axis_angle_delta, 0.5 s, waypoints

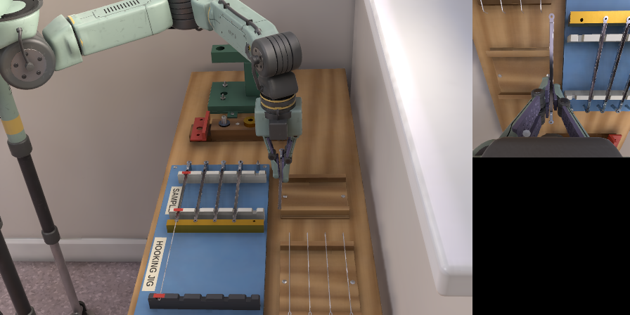R 725 -192 55, 1 0 -100, -99 12 -1, 4. Camera 645 -1151 785, 0 81 -59, 100 -4 -6

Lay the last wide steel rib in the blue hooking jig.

position: -4.9 0.1 -1.2; rotation: 0.15 0.73 0.67 0.7; gripper: 0.0
